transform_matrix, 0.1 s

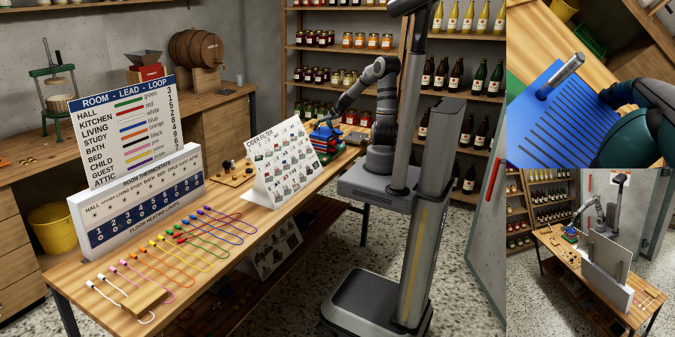R 424 -187 124, 0 2 -100, 100 -6 0, 81, tips 8 -15 100, 18 94 101, 3 93 104. Base. Camera -389 1478 823, 55 -71 -44, -80 -59 -4
matrix: 0.058 0.998 0.003 0.424 0.998 -0.058 0.016 -0.187 0.017 0.002 -1.000 0.124; gripper: 0.081; thumb: 0.008 -0.015 0.100; index: 0.018 0.094 0.101; middle: 0.003 0.093 0.104
base: 0.000 0.000 0.000

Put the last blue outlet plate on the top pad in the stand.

matrix: 0.058 0.998 0.004 0.424 0.998 -0.058 0.014 -0.187 0.015 0.003 -1.000 0.114; thumb: 0.008 0.004 0.105; index: 0.018 0.081 0.105; middle: 0.003 0.078 0.105
